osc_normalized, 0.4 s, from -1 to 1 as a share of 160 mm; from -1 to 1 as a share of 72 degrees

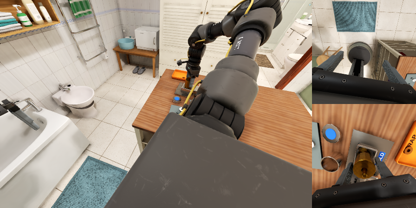R 235 -737 85, 0 0 -100, 60 -80 0, 60. L 457 10 285, 0 0 -100, 0 -100 0, 110. Base. Head -59 46. Camera 92 -69 543, 36 -60 -72, -86 -52 0

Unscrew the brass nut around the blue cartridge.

[0.000, 0.000, 0.001, 0.000, 0.001, -0.641, -0.09, 0.000, 0.000, 0.000, 0.000, 0.000, 0.000, -1.00, 0.000, 0.000, 0.000, 0.000, 0.000]
